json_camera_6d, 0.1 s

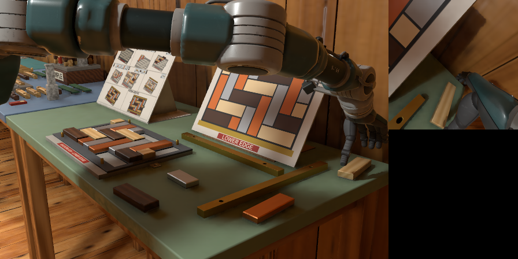R 381 58 949, 4 95 31, 67 -25 70, 96, tips 15 -24 116, 21 118 117, 4 118 119, -12 119 114, -28 113 96. Base. Camera 1232, -2 -96 -29
{"arm": {"position": [0.381, 0.058, 0.949], "rotation": [-0.742, -0.183, 0.645, 0.670, -0.253, 0.698], "gripper": 0.096, "thumb": [0.015, -0.024, 0.116], "index": [0.021, 0.118, 0.117], "middle": [0.004, 0.118, 0.119], "ring": [-0.012, 0.119, 0.114], "little": [-0.028, 0.113, 0.096]}, "base": [0.000, 0.000, 0.000]}

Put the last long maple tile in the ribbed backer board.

{"arm": {"position": [0.384, 0.075, 0.957], "rotation": [-0.741, -0.183, 0.646, 0.671, -0.254, 0.697], "gripper": 0.096, "thumb": [0.015, -0.025, 0.116], "index": [0.021, 0.117, 0.118], "middle": [0.004, 0.118, 0.119], "ring": [-0.012, 0.119, 0.114], "little": [-0.029, 0.115, 0.094]}, "base": [0.000, 0.000, 0.000]}
